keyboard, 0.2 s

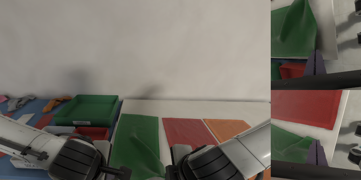R 119 441 208, -5 92 39, -6 38 -92, 1. L -88 440 219, 8 92 37, -4 38 -92, 2. Base. Head 0 26. Camera 1317, 0 44 90, 100 0 0

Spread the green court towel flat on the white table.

R> a1 f18 s16 k2 x1 L> a1 f18 s17 k2 x1
